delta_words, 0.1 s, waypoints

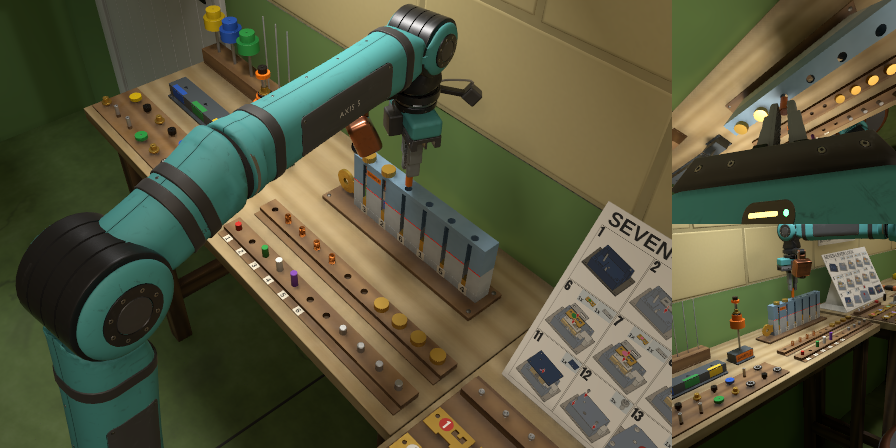R 111 714 867, 0 100 0, 26 0 -97, 11. Camera 885, -1 70 72, 100 1 0

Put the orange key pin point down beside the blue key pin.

R down 10 cw 1 close 3
